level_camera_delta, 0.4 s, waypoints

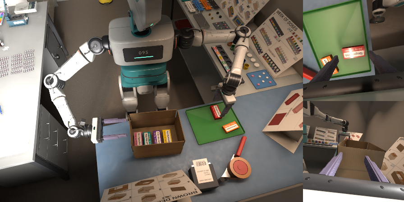R -156 924 428, 100 0 9, 9 1 -100, 76. L 396 1004 597, 0 100 0, -19 0 98, 105. Base. Camera 1086, -1 84 54, 100 1 0

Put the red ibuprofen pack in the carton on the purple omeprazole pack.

R500500500 L499550500500500500500 B500500500
